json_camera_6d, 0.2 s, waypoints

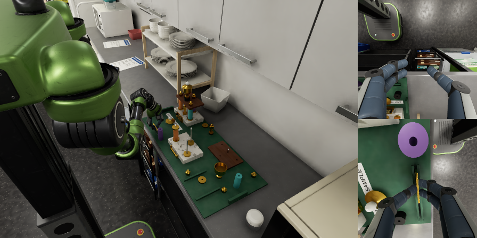R -135 43 1252, 0 79 62, -89 29 -36, 0, tips 0 -8 145, 12 9 146, -12 8 147. L -373 -102 1284, 0 78 62, -38 -57 73, 40, tips 0 29 145, 12 -28 146, -12 -28 147. Base. Camera 1856, -1 -78 -62
{"right": {"position": [-0.135, 0.043, 1.252], "rotation": [0.465, 0.546, -0.697, -0.885, 0.291, -0.363], "gripper": 0.000, "thumb": [0.000, -0.008, 0.145], "index": [0.012, 0.009, 0.146], "middle": [-0.012, 0.008, 0.147]}, "left": {"position": [-0.373, -0.102, 1.284], "rotation": [-0.925, 0.238, -0.297, -0.381, -0.573, 0.726], "gripper": 0.040, "thumb": [0.000, 0.029, 0.145], "index": [0.012, -0.028, 0.146], "middle": [-0.012, -0.028, 0.147]}, "base": [0.000, 0.000, 0.000]}

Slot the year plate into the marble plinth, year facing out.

{"right": {"position": [-0.135, 0.018, 1.232], "rotation": [0.466, 0.546, -0.696, -0.885, 0.291, -0.363], "gripper": 0.000, "thumb": [0.000, 0.000, 0.142], "index": [0.012, 0.003, 0.144], "middle": [-0.012, 0.002, 0.144]}, "left": {"position": [-0.373, -0.102, 1.284], "rotation": [-0.925, 0.238, -0.297, -0.381, -0.573, 0.726], "gripper": 0.040, "thumb": [0.000, 0.028, 0.145], "index": [0.012, -0.028, 0.146], "middle": [-0.012, -0.028, 0.147]}, "base": [0.000, 0.000, 0.000]}
